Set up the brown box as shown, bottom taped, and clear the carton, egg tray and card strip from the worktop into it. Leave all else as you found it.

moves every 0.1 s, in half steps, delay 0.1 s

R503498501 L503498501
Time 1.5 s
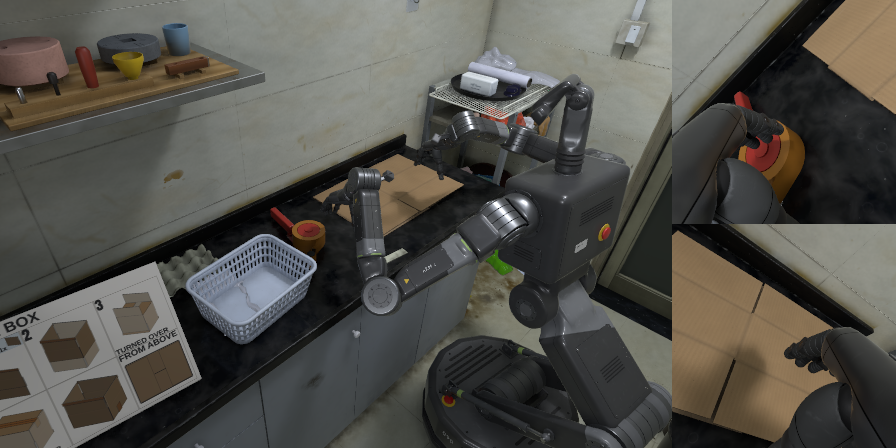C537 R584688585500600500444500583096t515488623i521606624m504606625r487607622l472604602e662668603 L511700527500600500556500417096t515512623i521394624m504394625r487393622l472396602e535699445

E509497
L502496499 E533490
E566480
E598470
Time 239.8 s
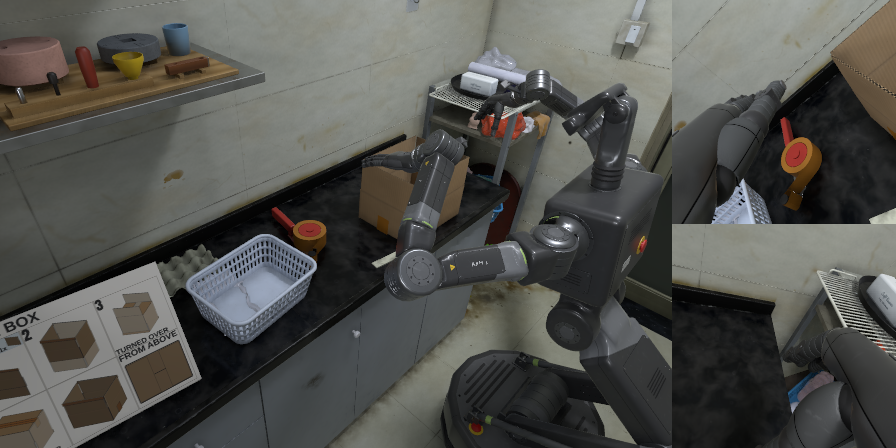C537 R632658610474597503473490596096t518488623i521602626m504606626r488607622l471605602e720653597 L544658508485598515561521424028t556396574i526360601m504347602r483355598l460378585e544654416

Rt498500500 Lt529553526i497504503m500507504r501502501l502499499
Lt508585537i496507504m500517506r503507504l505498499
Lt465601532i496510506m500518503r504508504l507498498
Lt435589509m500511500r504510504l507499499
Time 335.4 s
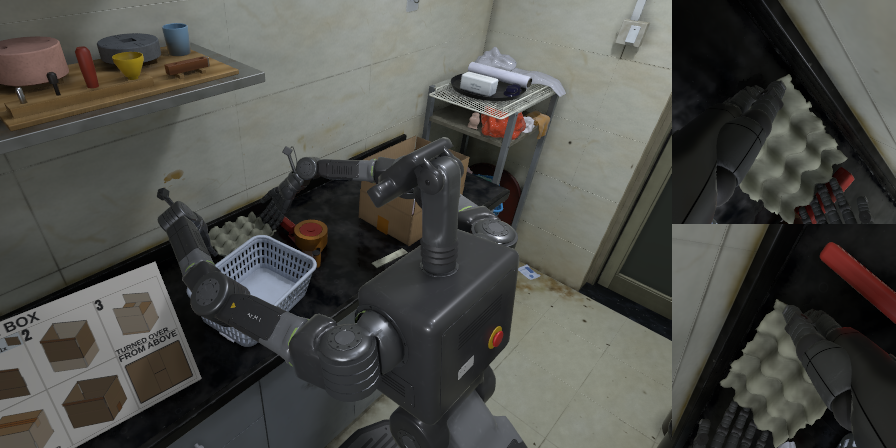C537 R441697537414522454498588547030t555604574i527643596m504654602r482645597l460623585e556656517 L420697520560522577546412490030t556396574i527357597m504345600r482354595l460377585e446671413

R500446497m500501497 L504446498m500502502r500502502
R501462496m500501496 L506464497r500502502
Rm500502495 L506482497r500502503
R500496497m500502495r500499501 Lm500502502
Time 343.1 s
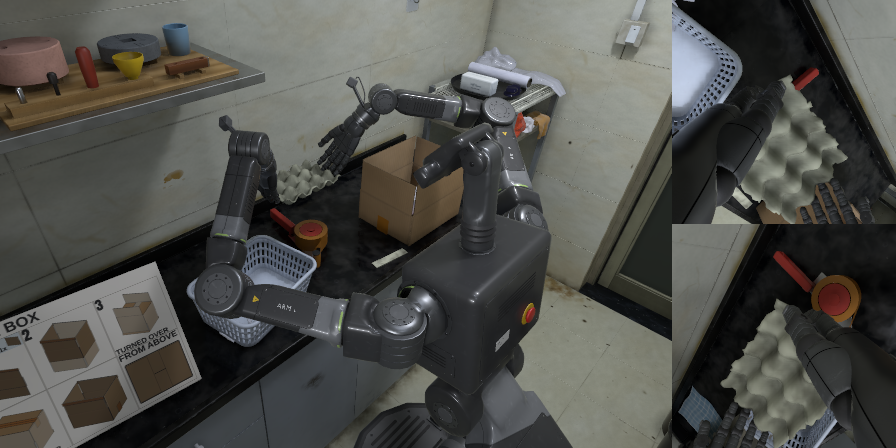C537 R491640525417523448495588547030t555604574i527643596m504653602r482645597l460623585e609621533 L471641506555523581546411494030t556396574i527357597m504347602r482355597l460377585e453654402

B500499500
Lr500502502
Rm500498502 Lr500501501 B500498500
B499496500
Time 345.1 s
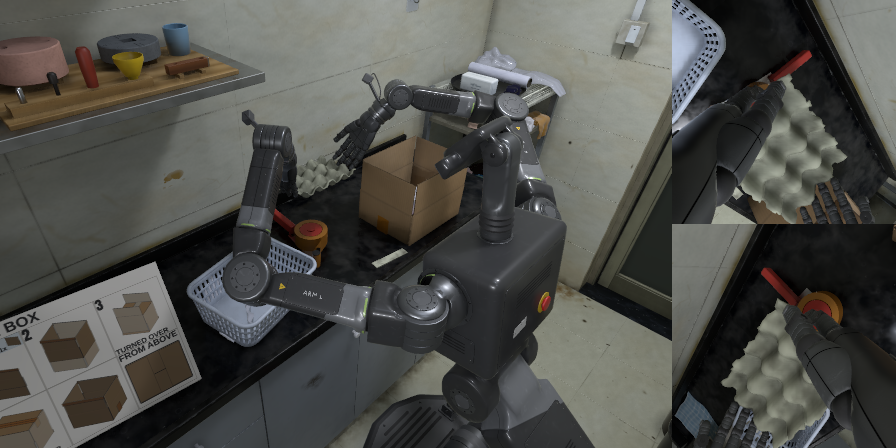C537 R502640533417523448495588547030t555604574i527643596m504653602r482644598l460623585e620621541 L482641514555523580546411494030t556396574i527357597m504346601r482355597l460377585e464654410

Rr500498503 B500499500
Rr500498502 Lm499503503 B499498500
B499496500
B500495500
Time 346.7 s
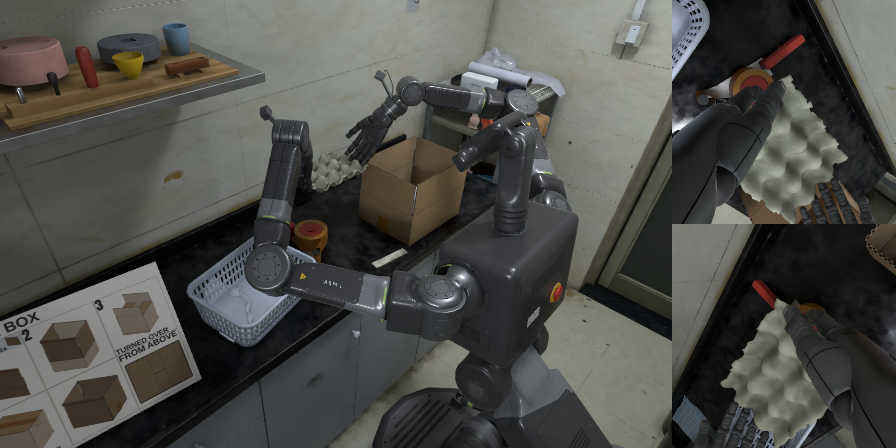C537 R511640540417523448495588547030t555604574i527643596m504654601r483646597l460623585e630621548 L492641521555523581546411494030t556396574i527357597m504346602r482355597l460377585e474654418

Lm500502502 B499495500
Rr500498502 Lm500505505r500501502
Rm500498503 Lm500502502
Rr500497503 Lm499501500 B500499500
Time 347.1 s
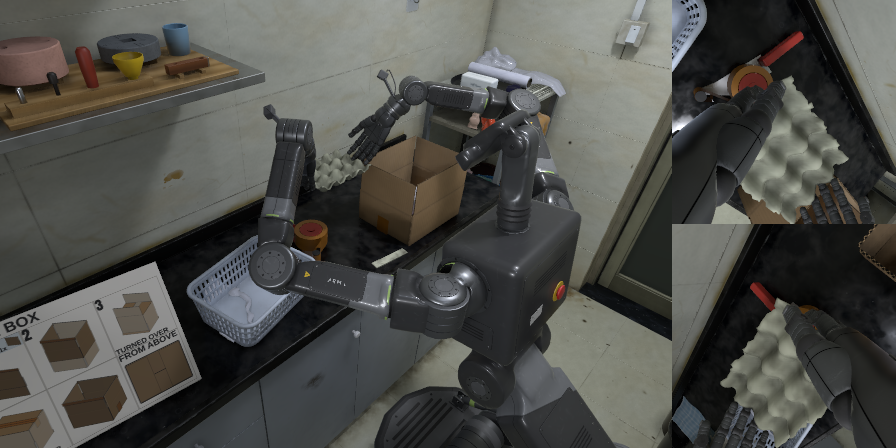C537 R513641541417523448495588547030t555604574i527643596m505654601r483646596l460623585e631621549 L493641522555523581546412494029t556396574i527357597m505348605r482356598l460377585e475654419

Rm500497504 Lm499500499r500500499 B500498500
Rr499497503 Lm499500498r500499499 B500496500
Rr499497503 Lm499500498 B499494500
Lm499500498 B499493500
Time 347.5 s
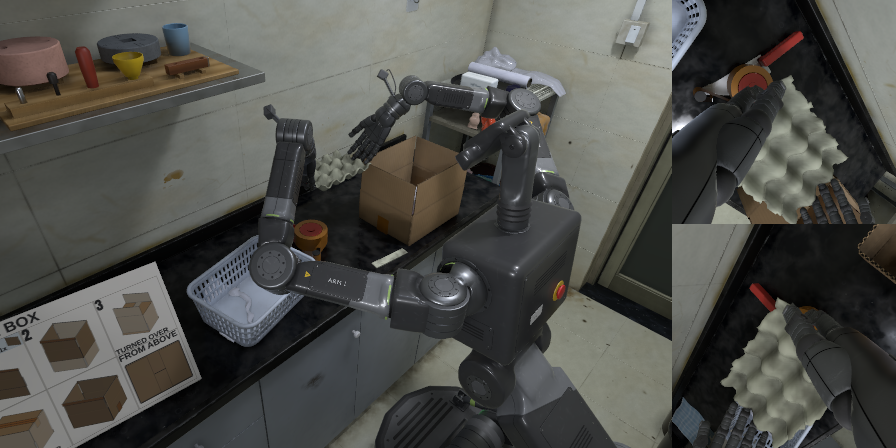C537 R513641542417523449495588547030t555604574i527643596m504654602r482645597l460623585e632621550 L493641523555523581546411494029t556396574i527357597m505348604r482355597l460377585e476654420

Rm500498502r500497503 Lm499500498 B499492500
Lm499500497 B499492500
Rr500497504 Lm499500496 B499491500
Rm500498502r500497504 Lm499502499r501503503 B499490500
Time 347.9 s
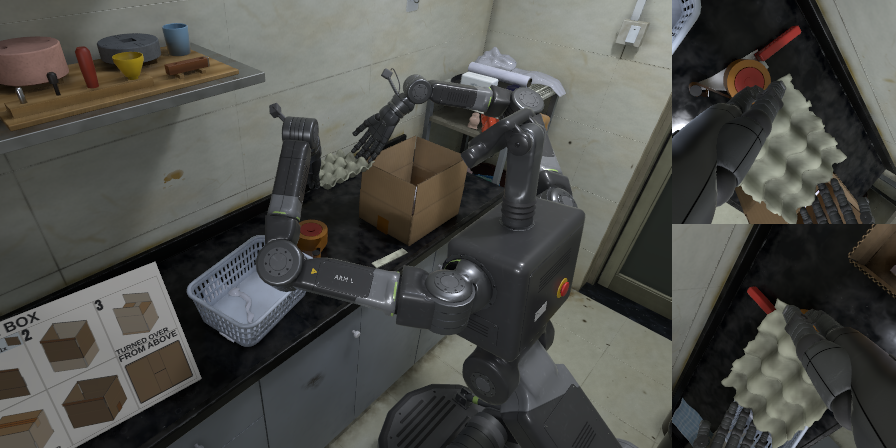C537 R516640544417523448495588547030t555604574i527643596m504653603r482644598l460623585e634621552 L496641525555523581546412494030t556396574i527357597m504346601r482354597l460377585e478654421

Rr500497503 Lm499500497r501503503 B499490500
Rm500499501r500498502 Lm500500499r501502502 B498490500
Rr500499501 Lr501501501 B498490500
Lm500501503 B499491500
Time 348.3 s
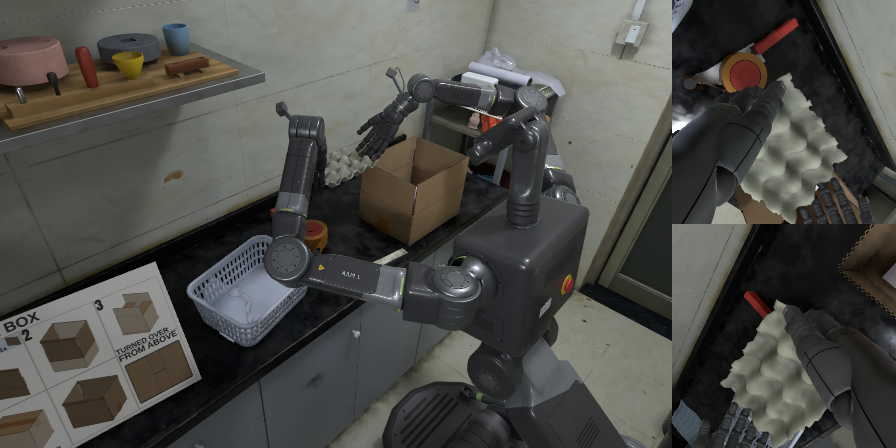C537 R520641546417523448495588547029t555604574i527643596m504652603r482643599l460623585e638621554 L500641527555523580546411494030t556396574i527357597m504347598r483354596l460377585e482654424

Lm500500503r500502502 B500492500
Rm500500501r500499501 Lr500503503 B499494500
Lm501501503 B499495500
Rm500499501r499499501 Lr499503503 B499496500
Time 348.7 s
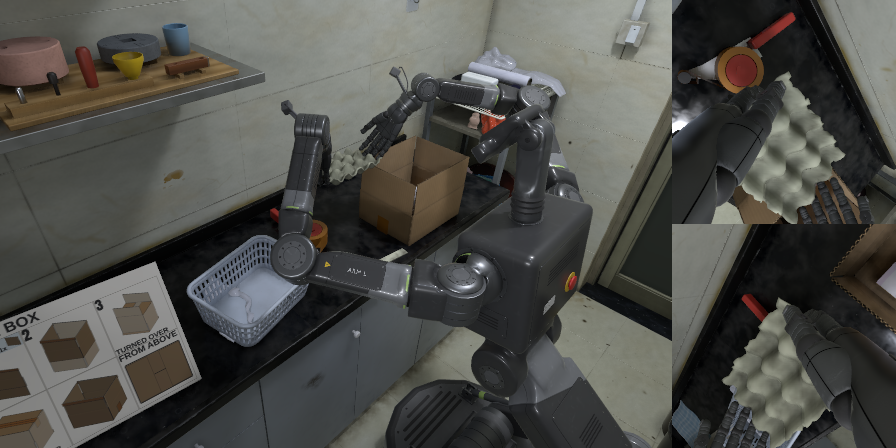C537 R522641549417523448495588547030t555604574i527643596m504654602r483644598l460623585e641621557 L503641530555523581546411494030t556396574i527357597m504346600r483354596l460377585e485654426

Rm500499500r499499501 B500497500
Lm501502503r499503503
hold
Lr499503504 B500498500
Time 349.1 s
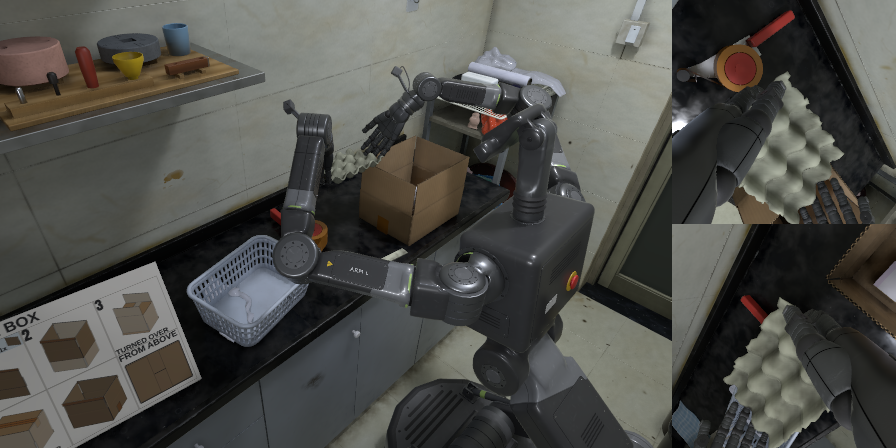C537 R523641549417523448495588547030t555604574i527643596m504653603r482644598l460623585e642621557 L503641530555523581546411494030t556396574i527357597m504346601r483355597l460377585e486654427

Lr499504504 B499496500
Rm501500498 B499494500
Rm501500498 Lr499503503 B499493500
Rm501500498r499500501 Lm501501501 B499492500
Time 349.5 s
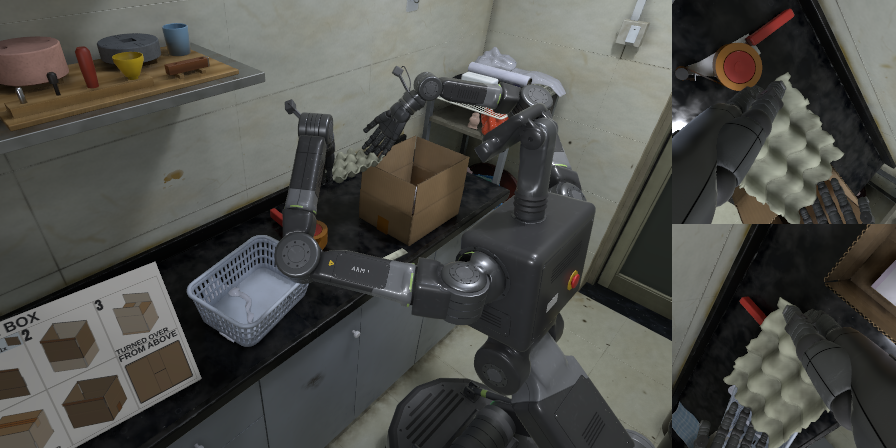C537 R525640550417523449495588547030t555604574i527643596m504653603r482644598l460623585e644621559 L505641531555523581546412494030t556396574i527357597m504346602r483356597l460377585e488654428

Rm500501497 Lr499502503 B499491500
Rm500502496 B499490500
Rm500502495r500497503 Lm500502502r499503504 B499490500
Rm500503494r500496504 Lr499503503 B499490500
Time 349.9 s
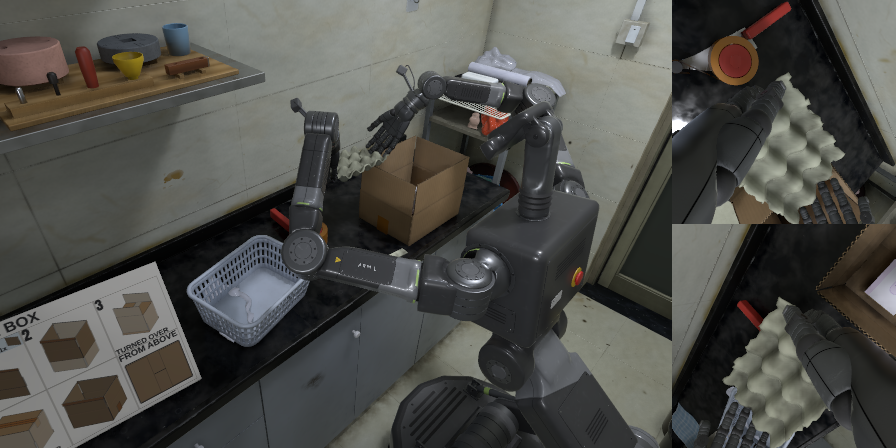C537 R528641553417523448495588547031t555604574i527643596m505655601r482645597l460623585e647621561 L509641534555523581546411494030t556396574i527357597m504347602r482356598l460377585e491654431

Rm500503494r500497503 B499490500
Rm500499501r500499501 Lr499502502 B499491500
Rm500498504 B499492500
Lm501501501 B499492500
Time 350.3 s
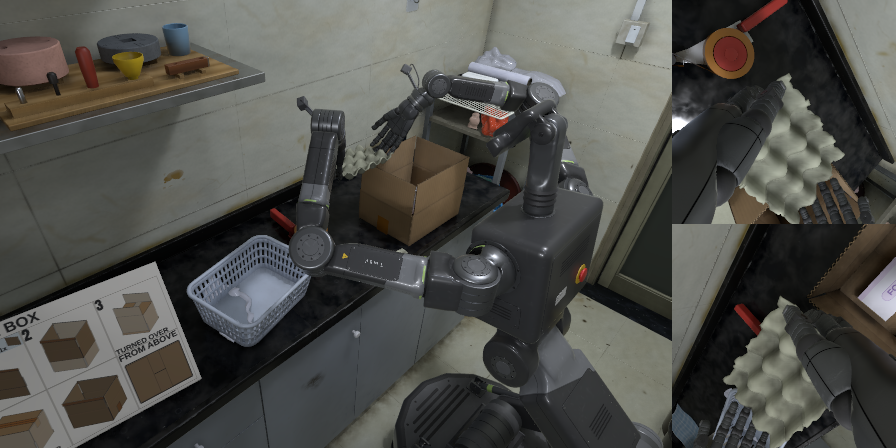C537 R532641556417523448495588547031t555604574i527643596m505655599r482646596l460623585e650621564 L512641537555523581546411494029t556396574i527357597m504347602r482356598l460377585e494654433

Rm500498503r501498502 Lr499501502 B499493500
B499495500
Rm499498503r501497503 Lr500501501 B499496500
hold
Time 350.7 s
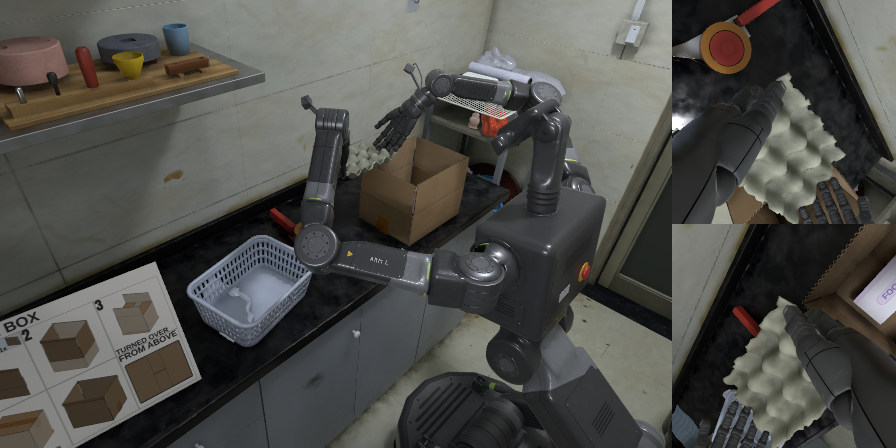C537 R534641557417523448495588547030t555604574i527643596m505655600r482646596l460623585e652621565 L514641538555523581546411494030t556396574i527357597m505347602r482355598l460377585e496654435

hold
Rm499499501r500497503 B500499500
Rr500497504 B500497500
Rm499499501r500497504 Lm499500500 B500496500
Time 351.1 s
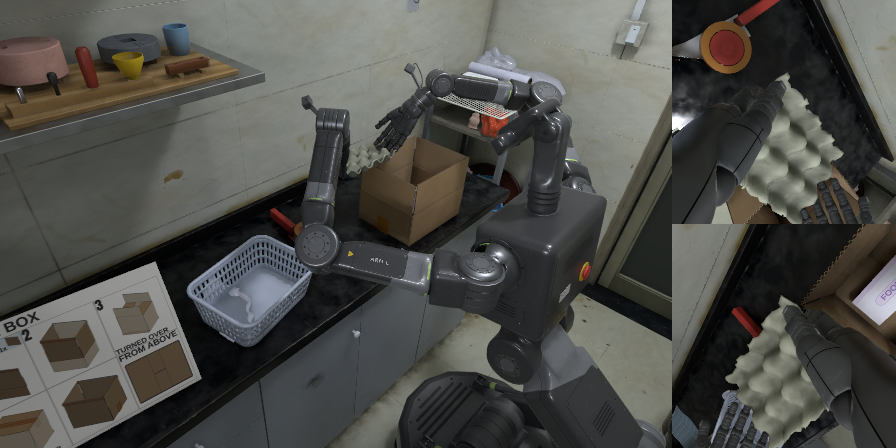C537 R534641557417523448495588547031t555604574i527643596m505655601r483645596l460623585e653621566 L514641538555523581546411494029t556396574i527357597m505347603r482357600l460377585e497654435

Rm499498503 Lm499499499r500500499 B499495500
Rm499497503 Lr500500498 B499493500
Rm499498502 Lr500499498 B499492500
Lr499500498 B499491500
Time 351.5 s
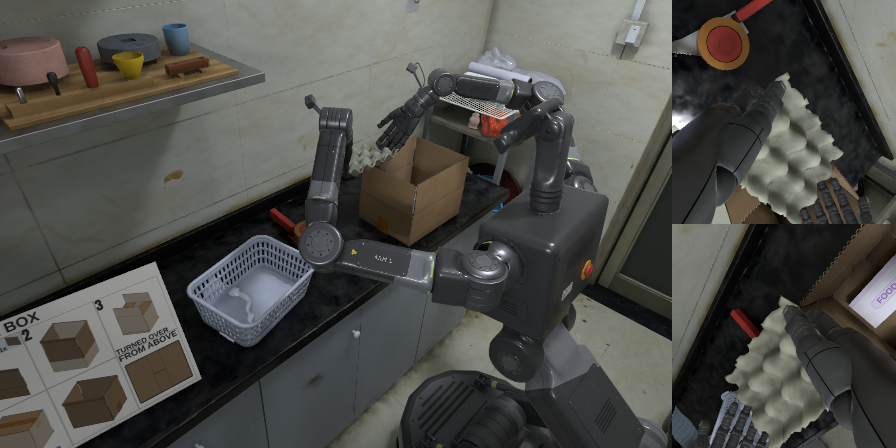C537 R536640559417523448495588547030t555604574i527643596m504654601r483645597l460623585e655621567 L517641540555523581546411494030t556396574i527357597m504346602r483356599l460377585e499654437

Rm499497502r500497503 Lr499499497 B499490500
Rm499497503 Lr499499496 B499490500
Rr500497503 Lr499498495 B499490500
Rm500497503 Lr500498495 B499490500
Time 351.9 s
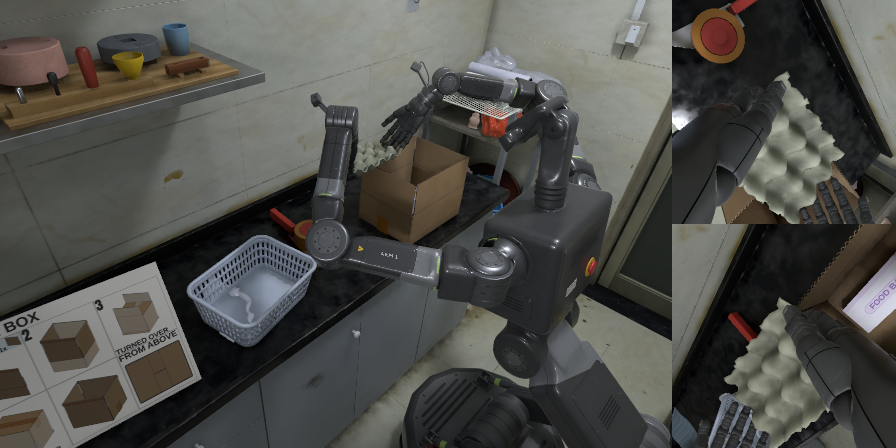C537 R540641562417523448495588547029t555604574i527643596m504652603r482644599l460623585e658621570 L520641543555523581546411494030t556396574i527357597m504345600r482354595l460377585e503654440

Rm500498502 Lm500502502r500501499 B498491500
Rm500499501 Lm500503503r500501502l501503503 B498491500
Lm500503504r500502504 B499492500
Rr500499501 Lr501502504l500502501 B500493500
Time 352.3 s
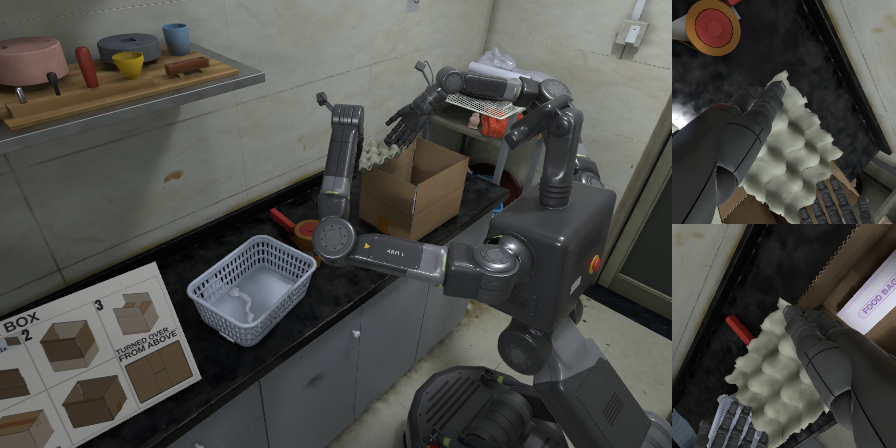C537 R543640564417523448495588547029t555604574i527643596m504652603r482644599l460623585e662621573 L524641545555523581546412493030t556396574i527357597m504345600r482354595l461378587e506654442

Rm500499501 Lm500503504r501503504l499499498 B500494500
Rr500499501 Lr500501502l499498497 B499495500
Rm500499502 Lr500501502
Ll500499500
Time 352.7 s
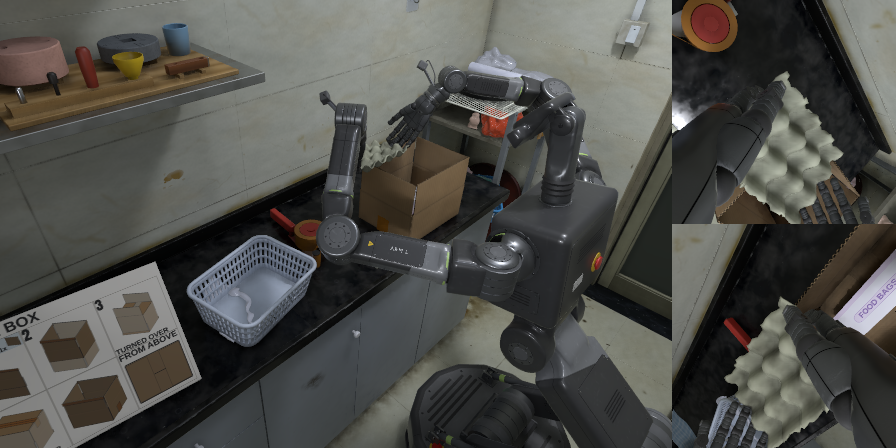C537 R545641566417523448495588547030t555604574i527643596m504653602r482644598l460623585e663621574 L525641547555523581546411494030t556396574i527357597m505346601r482354596l460377585e507654443

B500499500
B500498500
Lm500503503 B500497500
B499495500
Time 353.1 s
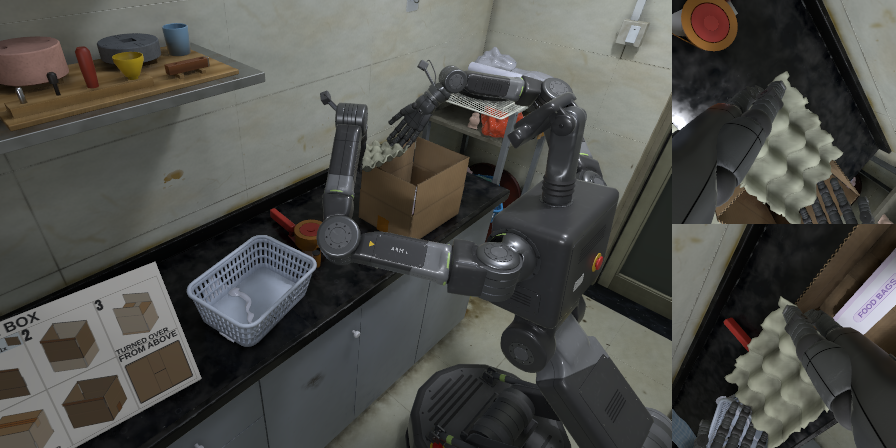C537 R545641566417523448495588547030t555604574i527643596m504653602r482644598l460623585e664621574 L525641547555523581546411494030t556396574i527357597m505346601r482355597l460377585e508654444

B499493500
Lr500502502 B499492500
B499492500
Rm500499501 Lm499503503 B499491500
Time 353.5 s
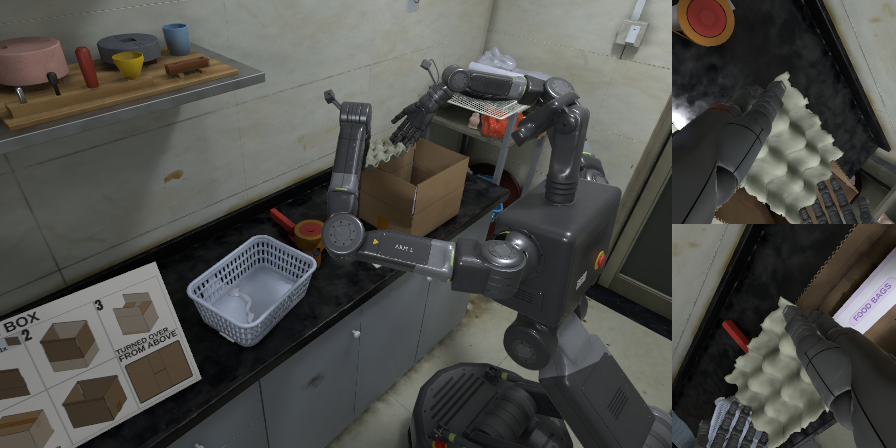C537 R548640568417523448495588547030t555604574i527643596m504653602r482644598l460623585e666621576 L528641548555523581546411494030t556396574i527357597m505347602r482355597l460377585e510654445

B499490500
B499490500
Rm500498502 Lm499503503 B499490500
Rr500498503 B499490500
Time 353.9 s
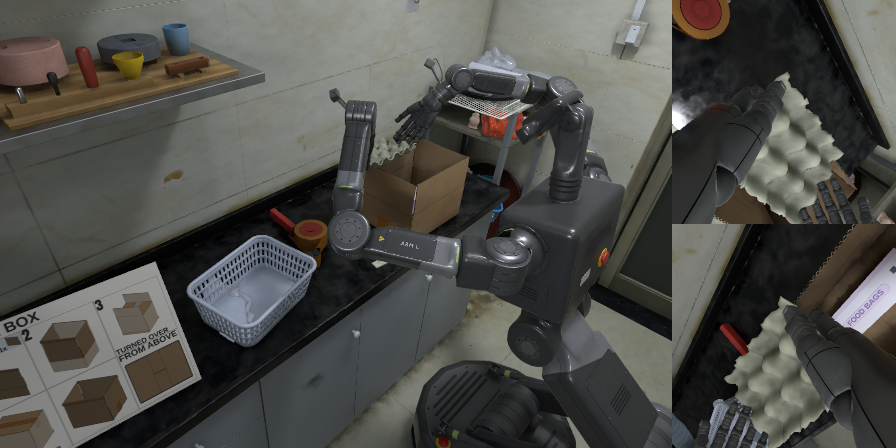C537 R551641570417523448495588547030t555604574i527643596m504654602r482645597l460623585e669621578 L531641551555523581546411494029t556396574i527357597m504347602r482355597l460377585e513654448

Lm500503504 B499491500
Rr500498503 Lm500502503r501501502 B499492500
Rr500498502 Lm500503504 B499493500
Lm499503503 B499494500
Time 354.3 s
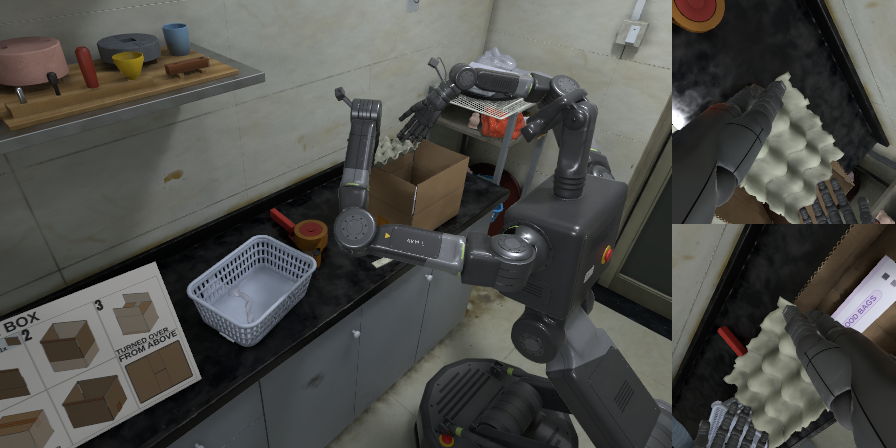C537 R554641573417523448495588547030t555604574i527643596m504653602r482645598l460623585e673621581 L535641554555523581546412494030t556396574i527357597m505347602r483355597l460377585e517654450

Lr500500501 B499495500
Lr500501501
Rr500499502 Lr500501501
Lr500502502 B501498500
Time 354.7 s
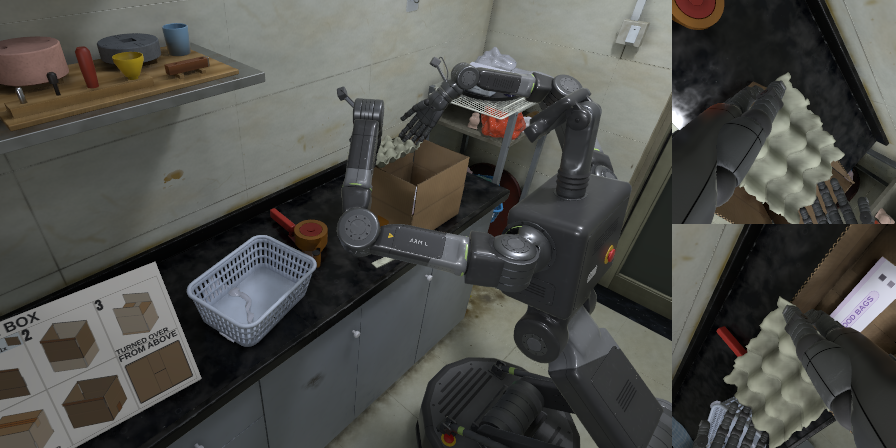C537 R555640573417523448495588547030t555604574i527643596m504654602r482645597l460623585e674621582 L536641554555523581546412494029t556396574i527357597m504347603r483356599l460377585e518654451

Rr500499502 Lm499502502r500500499 B500496500
Rr500496505 Lm499501502r500500499 B500495500
Rr500495506 B499493500
Rr500495506 Lm499501501r500499498 B499491500
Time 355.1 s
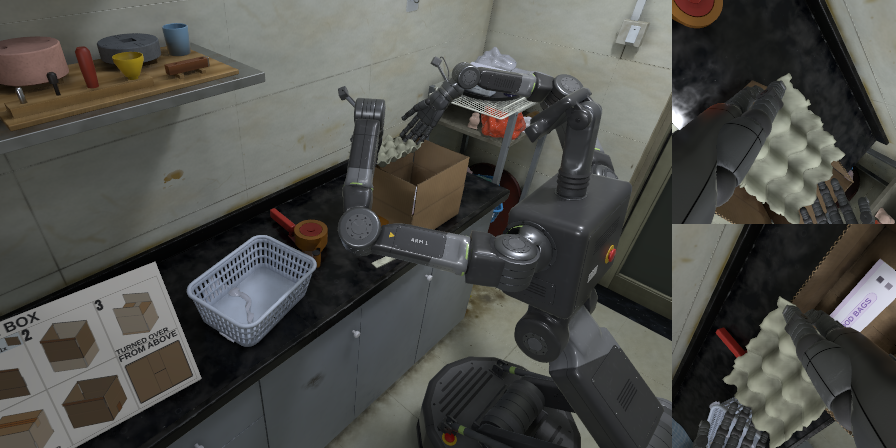C537 R557640574417523449495588547030t555604574i527643596m504654602r482645598l460623585e675621583 L537640554555523581546412493029t556396574i527357597m504347603r483356599l460377585e519654452

Rr500499501 Lm499501501 B499489500
Rr500495505 Lr500499498 B499487501
Rr500499500 Lr500499498 B499486501
Rr500500499 Lm500501500r500500497 B499486500
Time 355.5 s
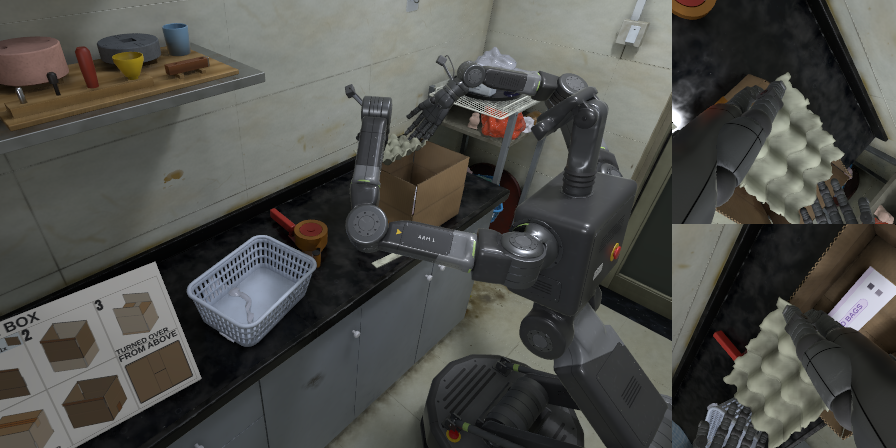C537 R562640577418523448495588547029t555604574i527643596m504652603r483643600l460623585e680622587 L542640558554523581546412494030t556396574i527357597m504346602r483355598l460377585e525654457

Rm500501499r499501497 Lm500501500r500499497 B498485500
Rr499501497 Lm500502502r499499496 B498485501
Rr499501497 Lr499500498 B498485501
Rr500501497 Lr499501499 B498485500
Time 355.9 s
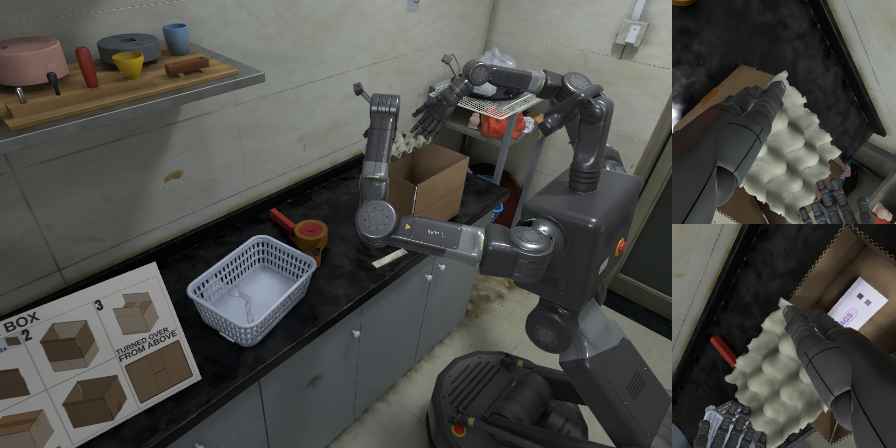C537 R567640582417523448495588547030t555604574i527643596m504653602r482644599l460623585e686622591 L548640563555523581546412494030t556396574i527357597m504345600r482354594l460377585e530654461

Rr500501496 Lr500501503 B498484500
Rr500501496 Lm499504504r500501504 B497484500
Rr500499498 Lm499504504r501502504 B497486500
Rr500500497 Lr500501501 B497487499
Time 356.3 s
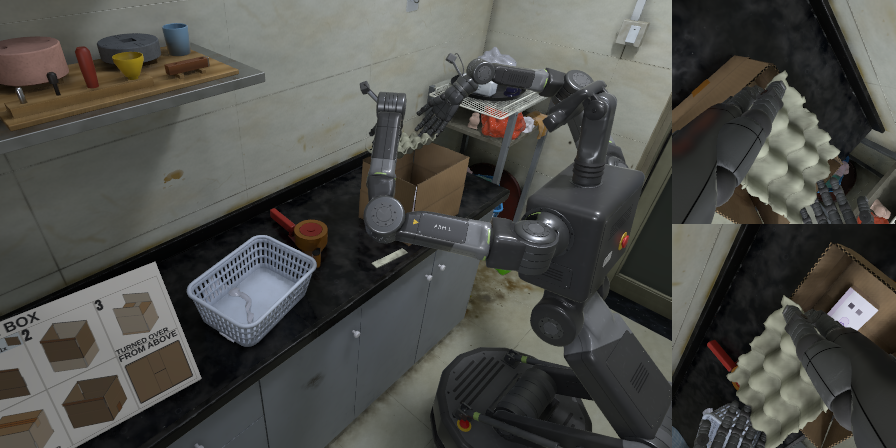C537 R572640586418523448495588547031t555604574i527643596m504655600r482645595l460623585e691621595 L553641567555522581546411494029t556396574i527357597m504347602r482355597l460377585e535654464

Lm500504504r500501501 B498487499
Rr500500499 Lm500502503r500501502 B499489500
Rm500498503r500500503 Lm500502503r500500501 B499491500
Rm500497503r500499504 B499493500
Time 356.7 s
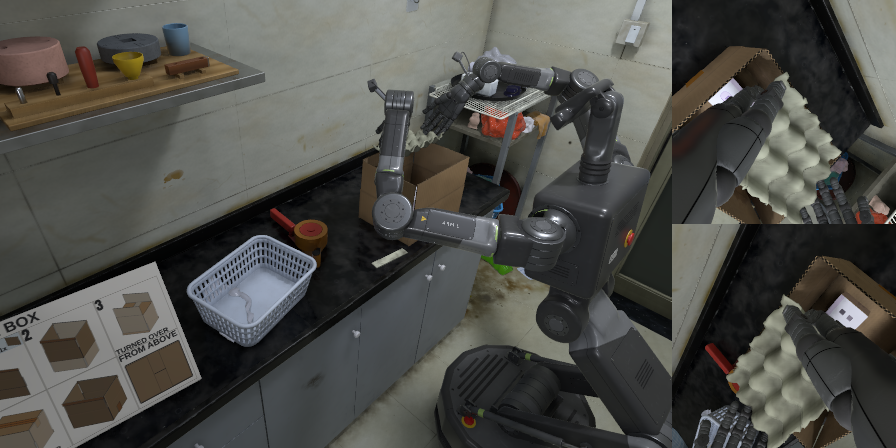C537 R576641590417522448495588547031t555604574i527643596m504655600r482646594l460623585e695621598 L557641571555523581546411494029t556396574i527357597m504347602r482355597l460377585e539654467

B499495500
Rm500498503r500499502 B500497500
Rm499497503r500499502 Lr501500500
Rm499497504
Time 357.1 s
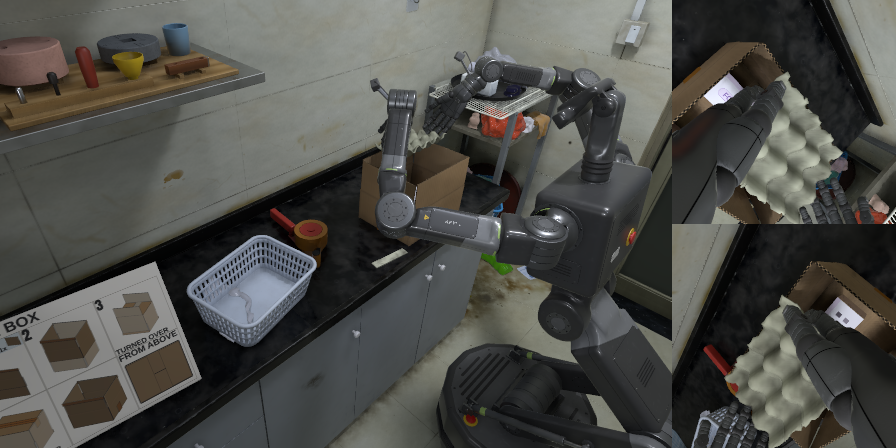C537 R578640590417523448495588547031t555604574i527643596m505655600r482646596l460623585e696621599 L558641571555523581546411494029t556396574i527357597m504347602r482355597l460377585e540654468

Rm499496504r501499502
Rr501499502 Lr500501501
Rm500497503
Rr501498502
